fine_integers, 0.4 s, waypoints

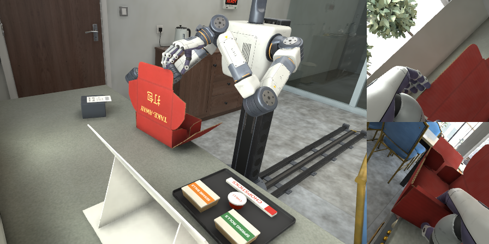R 541 -140 824, 2 22 -98, -4 97 22, 3, tips 16 43 120, 21 60 124, 5 62 123, -12 63 121, -28 66 110. L 569 51 1117, 31 -8 -95, -91 25 -32, 64, tips 15 -9 124, 21 -86 125, 4 -89 125, -12 -92 122, -28 -95 107. Base. Camera 1162 823 1366, -58 -69 -44, -78 62 6
54088,-14003,82435,-517,30962,3452,298,1580,4318,11968,2069,6025,12396,458,6208,12337,-1193,6349,12137,-2809,6625,10953,56882,5129,111737,-17716,23185,-3764,6408,1536,-855,12422,2112,-8583,12526,432,-8944,12507,-1226,-9204,12161,-2757,-9469,10715,0,0,0

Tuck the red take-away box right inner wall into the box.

54041,-13895,80371,-272,31266,3319,0,1994,6871,10591,1967,4237,11743,467,5604,12129,-1193,5843,12036,-2713,6258,10851,52970,14653,108737,-14077,26345,-3579,5475,1538,-1489,12424,2102,-8303,12525,431,-8134,12503,-1226,-8026,12183,-2753,-8328,10883,-63,-11,-2
